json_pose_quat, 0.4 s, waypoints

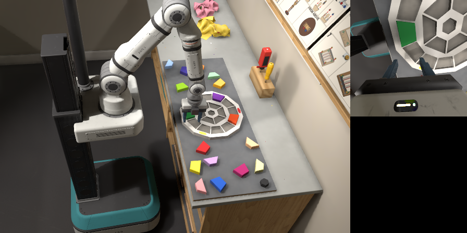R 405 -57 77, -1 0 -100, 99 -11 -1, 59. Base. Camera 27 -1119 1311, 18 65 -74, 98 -20 6
{"arm": {"position": [0.405, -0.057, 0.077], "rotation": [0.002, -0.744, -0.668, 0.002], "gripper": 0.059}, "base": [0.000, 0.000, 0.000]}

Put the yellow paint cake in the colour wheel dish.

{"arm": {"position": [0.383, -0.206, 0.078], "rotation": [0.000, -0.793, -0.609, 0.004]}}
